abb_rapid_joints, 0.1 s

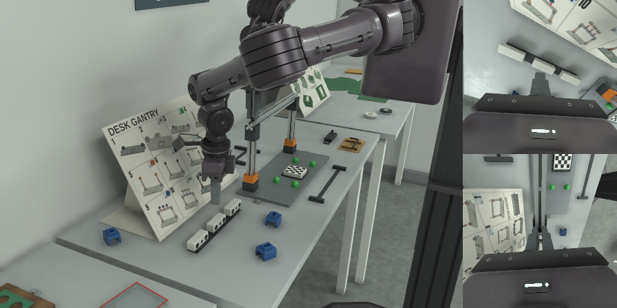R joints 108 -4 -108 90 -70 18 -91, 411 93 1021, -1 1 -100, -100 -10 1, 8. L joints 77 69 -102 108 -68 -11 147, 396 327 872, 0 -1 -100, 34 -94 0, 0. Torso joints 797. Base. Camera -75 1174 1399, 42 -82 -39, -89 -46 2
T_ROB_R: MoveAbsJ [108.3,-3.7,-108.1,90.0,-69.8,18.5,-91.4], vmax, fine, tool0;
T_ROB_R: g_MoveTo 7.7;
T_ROB_L: MoveAbsJ [77.1,69.0,-102.3,107.6,-67.8,-11.4,146.9], vmax, fine, tool0;
T_ROB_L: g_MoveTo 0.0;
Set_torso [797.4];
Set_base [0.0,0.0,0.0];

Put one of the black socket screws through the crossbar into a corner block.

T_ROB_R: MoveAbsJ [107.4,-3.9,-107.7,89.1,-70.7,18.2,-64.5], vmax, fine, tool0;
T_ROB_R: g_MoveTo 0.0;
T_ROB_L: MoveAbsJ [77.0,69.0,-102.3,107.5,-67.7,-11.4,146.8], vmax, fine, tool0;
Set_base [0.0,-0.1,0.0];
